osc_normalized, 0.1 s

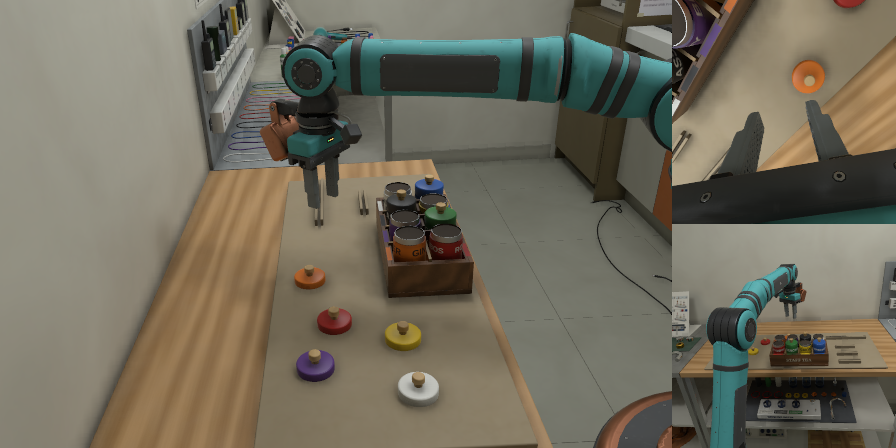R 825 67 1022, 0 -1 -100, 33 94 -1, 42. Camera 497 961 1466, 29 -84 -47, -95 -30 -5

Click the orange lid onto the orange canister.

[0.035, 0.041, -0.123, 0.000, 0.000, 0.000, 0.23]
